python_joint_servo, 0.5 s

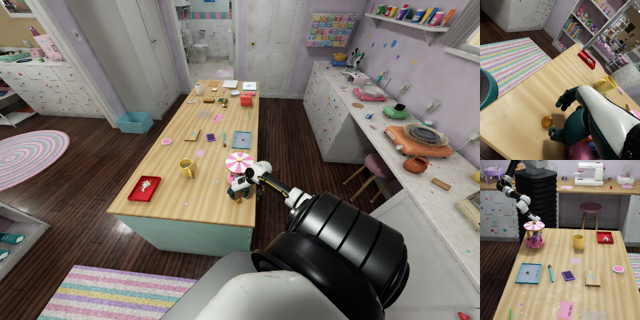R joints -6 38 93 67 -62 -55, 371 -357 60, 0 0 -100, 66 75 0, 43, tips 15 18 125, 23 76 125, 6 76 125, -10 40 66, -21 39 60. Torso joints 458. Base. Head -44 47. Camera 48 -58 803, 50 -47 -73, -69 -72 0
arm.servo_j([-0.106, 0.656, 1.625, 1.174, -1.090, -0.967])
arm.gripper.move(0.043)
arm.move_thumb(0.015, 0.018, 0.125)
arm.move_index(0.023, 0.076, 0.125)
arm.move_middle(0.006, 0.076, 0.125)
arm.move_ring(-0.010, 0.040, 0.066)
arm.move_little(-0.021, 0.039, 0.060)
torso.move(0.458)
base.move(0.000, 0.000, 0.000)
head.move(-0.762, 0.813)

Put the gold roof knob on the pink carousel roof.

arm.servo_j([-0.103, 0.652, 1.613, 1.180, -1.088, -0.979])
arm.gripper.move(0.046)
arm.move_thumb(0.015, 0.016, 0.125)
arm.move_index(0.023, 0.078, 0.125)
arm.move_little(-0.021, 0.039, 0.059)
